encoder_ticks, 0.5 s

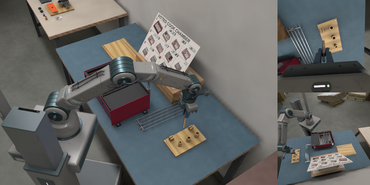R joints 82 48 17 76 -15 58 -1, 253 -588 181, -1 0 -100, -87 -49 1, 13. Torso joints 542. Base. Camera -606 -519 1252, 66 14 -74, 20 -98 0
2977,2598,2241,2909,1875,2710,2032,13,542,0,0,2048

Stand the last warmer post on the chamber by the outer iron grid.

2887,2524,2290,3002,1853,2702,2096,0,542,0,0,2048
